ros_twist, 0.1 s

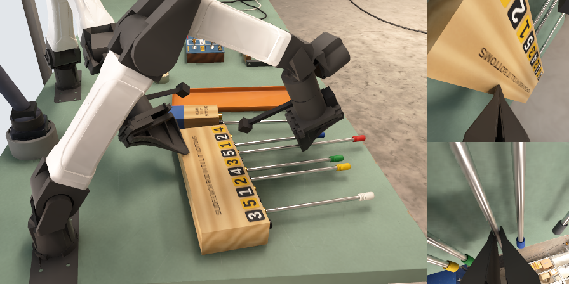R 558 -173 824, 48 13 -87, 4 98 17, 7. L 302 -171 859, 38 -65 -66, 33 -57 75, 0. Camera 194 -795 1310, 21 80 -57, 97 -26 0

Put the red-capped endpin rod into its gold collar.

right_twist: {linear: {x: -0.051, y: -0.002, z: 0.002}, angular: {x: 0.01, y: 0.03, z: -0.01}}
right_gripper: {position: 0.000}
left_twist: {linear: {x: 0.000, y: 0.000, z: 0.000}, angular: {x: 0.00, y: 0.00, z: 0.00}}
left_gripper: {position: 0.000}
